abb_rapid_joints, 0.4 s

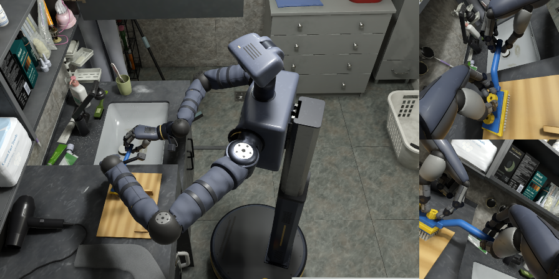R joints 62 9 -86 107 -12 -75 87, 535 145 1096, 57 32 -76, 75 18 64, 11, tips 16 33 125, 22 59 125, 4 59 125, -12 57 122, -28 56 110. L joints 101 69 -106 106 102 -48 -16, 521 268 1089, 0 0 -100, -66 75 0, 12, tips 15 -34 123, 24 -59 125, 6 -62 124, -10 -41 57, -21 -40 52. Torso joints 798. Base. Camera -105 979 2323, 22 -60 -77, -95 -30 -3
T_ROB_R: MoveAbsJ [61.9,9.4,-85.9,107.3,-11.7,-75.3,87.2], vmax, fine, tool0;
T_ROB_R: g_MoveTo 10.6;
T_ROB_R: Set_thumb [16.1,33.4,124.6];
T_ROB_R: Set_index [21.8,58.7,125.0];
T_ROB_R: Set_middle [4.5,59.2,125.0];
T_ROB_R: Set_ring [-12.5,57.0,121.5];
T_ROB_R: Set_little [-28.0,56.4,109.6];
T_ROB_L: MoveAbsJ [100.9,68.7,-105.7,106.5,101.7,-47.7,-15.7], vmax, fine, tool0;
T_ROB_L: g_MoveTo 11.6;
T_ROB_L: Set_thumb [15.5,-33.8,123.4];
T_ROB_L: Set_index [24.1,-58.8,124.7];
T_ROB_L: Set_middle [5.5,-62.1,124.3];
T_ROB_L: Set_ring [-9.8,-40.7,57.1];
T_ROB_L: Set_little [-21.3,-40.3,52.2];
Set_torso [797.5];
Set_base [0.0,0.0,0.0];

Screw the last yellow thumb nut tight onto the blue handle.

T_ROB_R: MoveAbsJ [61.8,9.5,-86.0,107.1,-11.9,-75.1,87.4], vmax, fine, tool0;
T_ROB_R: g_MoveTo 0.0;
T_ROB_R: Set_thumb [17.4,52.5,117.7];
T_ROB_R: Set_index [20.0,45.2,120.3];
T_ROB_R: Set_middle [3.6,57.5,124.2];
T_ROB_R: Set_ring [-12.2,54.5,120.6];
T_ROB_R: Set_little [-27.9,56.4,109.6];
T_ROB_L: MoveAbsJ [90.9,58.9,-93.9,87.0,125.3,-72.1,-70.9], vmax, fine, tool0;
T_ROB_L: g_MoveTo 0.0;
T_ROB_L: Set_thumb [15.5,-48.9,118.3];
T_ROB_L: Set_index [22.5,-51.3,122.0];
T_ROB_L: Set_middle [5.6,-54.2,121.4];
T_ROB_L: Set_ring [-9.8,-42.4,55.8];
T_ROB_L: Set_little [-21.4,-41.4,51.1];
Set_torso [798.9];
Set_base [0.0,-0.1,0.0];
